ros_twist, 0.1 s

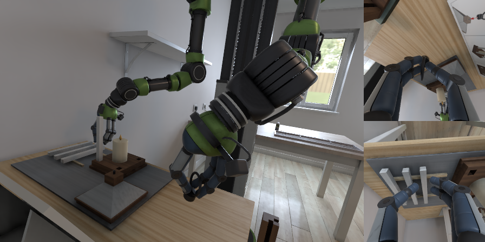R 435 -427 61, 36 6 -93, -3 100 5, 22, tips 0 -20 145, 12 19 147, -12 19 147. L 621 57 129, -17 -23 -96, 69 -72 4, 5, tips 0 10 145, 12 -12 148, -12 -11 147. Base. Camera 907 157 314, -88 -42 -20, -45 89 11

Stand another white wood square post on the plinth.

right_twist: {linear: {x: 0.003, y: 0.010, z: -0.079}, angular: {x: 0.00, y: 0.00, z: 0.00}}
right_gripper: {position: 0.022}
right_thumb: {thumb_x: 0.000, thumb_y: 0.000, thumb_z: 0.000}
right_index: {index_x: 0.000, index_y: 0.000, index_z: 0.000}
right_middle: {middle_x: 0.000, middle_y: 0.000, middle_z: 0.000}
left_twist: {linear: {x: 0.000, y: 0.000, z: 0.000}, angular: {x: 0.00, y: 0.00, z: 0.00}}
left_gripper: {position: 0.000}
left_thumb: {thumb_x: 0.000, thumb_y: 0.000, thumb_z: 0.000}
left_index: {index_x: 0.000, index_y: 0.000, index_z: 0.000}
left_middle: {middle_x: 0.000, middle_y: 0.000, middle_z: 0.000}
cmd_vel: {linear: {x: 0.000, y: 0.000}, angular: {z: 0.00}}
